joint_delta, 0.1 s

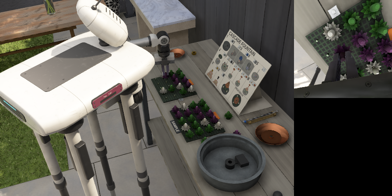R joints -78 97 85 114 81 92 100, 657 157 896, 0 0 -100, 69 -73 0, 12. Torso joints 574. Base. Camera -524 -981 1959, 53 60 -60, 69 -72 -10

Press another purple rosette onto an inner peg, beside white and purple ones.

R499494508502509494500488 B500500500
